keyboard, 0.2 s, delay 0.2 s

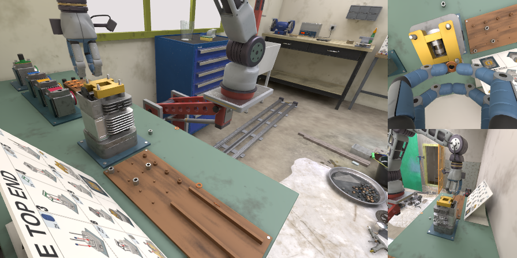R -271 182 530, 1 100 -1, 58 -1 -82, 12, tips 19 -14 131, 18 14 131, -18 6 130, -18 -5 130. Camera 445, 4 53 85, 100 -7 0

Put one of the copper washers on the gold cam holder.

> a8 f3 w6 x12
